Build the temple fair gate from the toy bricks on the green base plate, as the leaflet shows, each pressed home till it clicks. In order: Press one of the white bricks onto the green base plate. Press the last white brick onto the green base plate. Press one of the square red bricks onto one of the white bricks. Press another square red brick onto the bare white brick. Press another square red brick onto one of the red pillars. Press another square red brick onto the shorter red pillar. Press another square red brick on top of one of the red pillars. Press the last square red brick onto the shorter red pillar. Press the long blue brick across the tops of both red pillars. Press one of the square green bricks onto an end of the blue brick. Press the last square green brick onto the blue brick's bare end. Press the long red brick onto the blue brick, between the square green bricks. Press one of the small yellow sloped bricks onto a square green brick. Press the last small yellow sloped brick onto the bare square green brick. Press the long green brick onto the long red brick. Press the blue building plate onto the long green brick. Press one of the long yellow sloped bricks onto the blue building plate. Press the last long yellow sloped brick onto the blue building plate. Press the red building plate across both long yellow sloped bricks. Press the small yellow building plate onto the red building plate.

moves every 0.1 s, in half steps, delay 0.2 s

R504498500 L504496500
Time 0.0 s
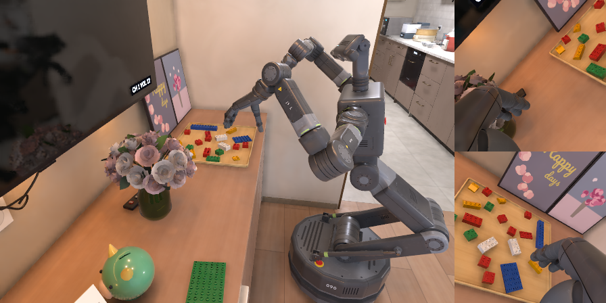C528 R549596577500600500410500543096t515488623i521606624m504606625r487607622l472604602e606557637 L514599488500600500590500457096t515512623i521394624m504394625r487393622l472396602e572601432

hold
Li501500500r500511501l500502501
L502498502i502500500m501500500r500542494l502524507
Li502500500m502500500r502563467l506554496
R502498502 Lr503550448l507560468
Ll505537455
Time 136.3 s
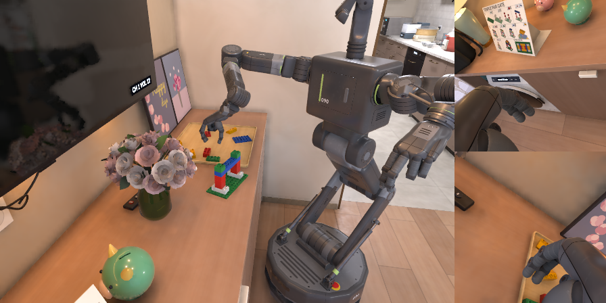C528 R482631529498600499405499532045t515516624i523577625m506577625r490541566l479540559e504560597 L597591392500600500584500554078t515500624i524407626m506407625r490460566l479461560e694555417

R475548603500484500500
R474552599500484500500
R477560594502484499500
R480564585502484499500
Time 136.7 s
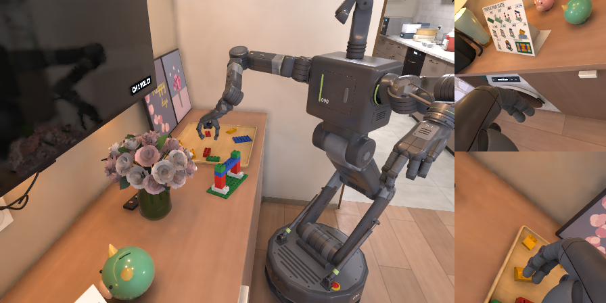C528 R477638551499600499402499520045t515516624i523577625m506577625r490540566l479540559e515565620 L597591392500600500584500554078t515500624i524407626m506407625r490460566l479461560e694555417

R484564560500488500500
R491556535500492500500
R494536513
hold
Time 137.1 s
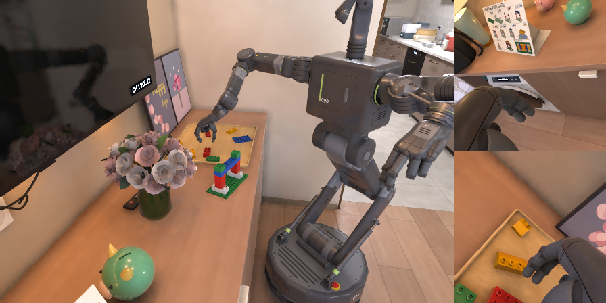C528 R473651568500600500400500510045t515516624i523577625m506577625r490540566l479540559e525569632 L597591392500600500584500554078t515500624i524407626m506407625r490460566l479461560e694555417

R499500498
hold
hold
hold
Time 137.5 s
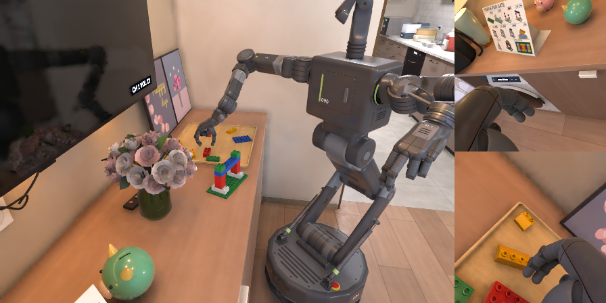C528 R472656569500600500400500508045t515516624i523577625m506577625r490540566l479540559e525570631 L597591392500600500584500554078t515500624i524407626m506407625r490460566l479461560e694555417

hold
R499500496
hold
hold
hold
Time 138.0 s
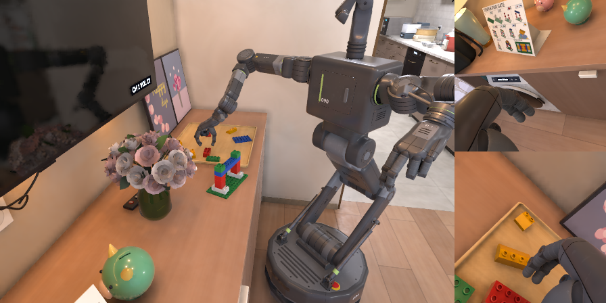C528 R472656569500600500400500508045t515516624i523577625m506577625r490540566l479540559e525570631 L597591392500600500584500554078t515500624i524407626m506407625r490460566l479461560e694555417

R499514498
R501528497
R501538497
R499538498t500503500i501497500m500497500e490516489
R499532498t500505500i501495500m500495500e492520490
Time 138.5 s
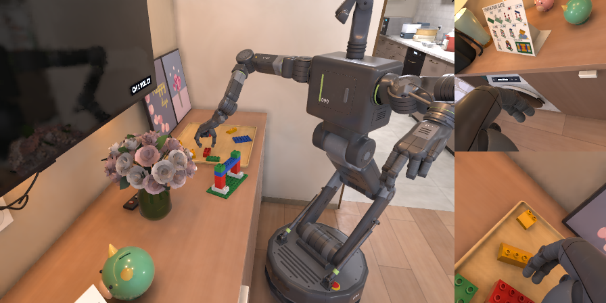C528 R473659569500600500400500508045t515516624i523577625m506577625r490540566l479540559e523570630 L597591392500600500584500554078t515500624i524407626m506407625r490460566l479461560e694555417

R500524500t500505500i500495500m500495500
R498512501t500504500i500495500m500495500
Rt500504500i500495500m500495500
Rt500504500i500495500m500495500
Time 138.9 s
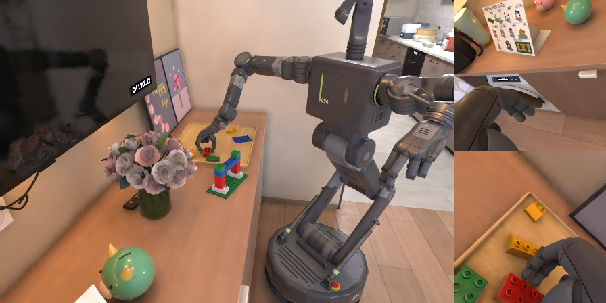C528 R473665569500600500400500508037t515521624i524572625m506572625r490540566l479540559e522573628 L597591392500600500584500554078t515500624i524407626m506407625r490460566l479461560e694555417

R499494498t500504500i500495500m500495500
R501474497t500501500i500499500m500499500
R501448496t501514496i499494498m500494497r500500499l500500499
R506422485500506500500t502527491i498488496m499488495r500500497l500500498
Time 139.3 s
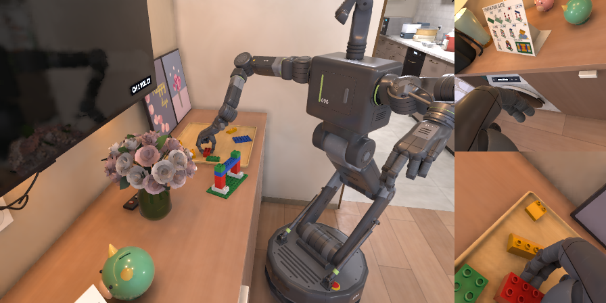C528 R473666569500600500400500508029t515523625i524567626m506567626r490540566l479540559e521574628 L597591392500600500584500554078t515500624i524407626m506407625r490460566l479461560e694555417

R512410473500512500500t504535486i498483494m499484492l501500497
R518412454500516500500t504533487m499484493r500500497
R523420437499516498500t504533487i498482494m499483493r500500497l501501498
R529432423501516497500i497482494l500500498
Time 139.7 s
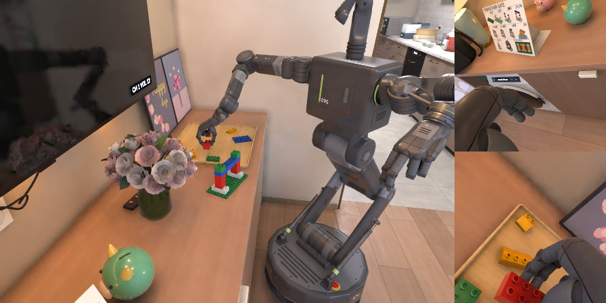C528 R474652566499600500401499512026t515526624i524567625m506567625r490540563l479540557e524571631 L597591392500600500584500554078t515500624i524407626m506407625r490460566l479461560e694555417

R533440415502518499500r500500497l500500498e442476429
R535448410502518499500
R537452408500518500500r500501497l500501498
R540462404500516500500
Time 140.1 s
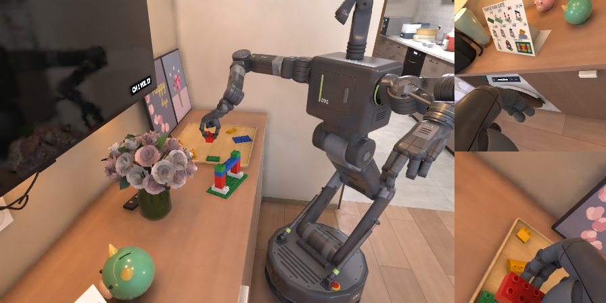C528 R480637552500600500403500524025t515526624i524566625m506566625r490540560l479540554e516568621 L597591392500600500584500554078t515500624i524407626m506407625r490460566l479461560e694555417

R539472403500516500500
R539484403499516498500t503533487r500501498l500501498
R540496400499518498500e469492371
R540506404499518498500e481480367
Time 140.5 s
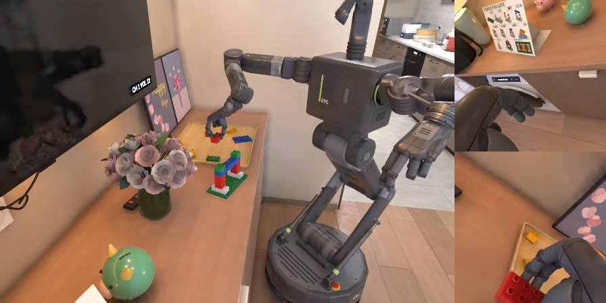C528 R488629533499600500407499536025t515526624i524566625m506566625r490541557l478541552e505564601 L597591392500600500584500554078t515500624i524407626m506407625r490460566l479461560e694555417

R537514408500516500500r499501499e493466365
R529524429500512500500e499482401
R518528454500506500500
R509524482
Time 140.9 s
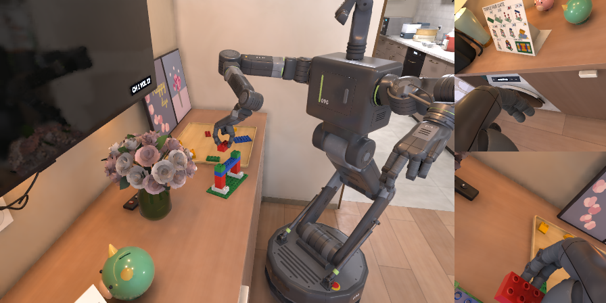C528 R496630513500600500412500547025t515526624i524566625m506566625r490542556l478542551e501561574 L597591392500600500584500554078t515500624i524407626m506407625r490460566l479461560e694556417

R501508497
hold
hold
hold
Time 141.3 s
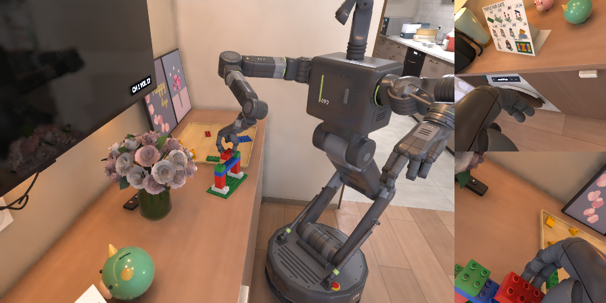C528 R498635506500600500413500549025t515526624i524566625m506566625r490543555l478542551e501562565 L597591392500600500584500554078t515500624i524407626m506407625r490460566l479461560e694555417

hold
hold
hold
R499498504500502500500
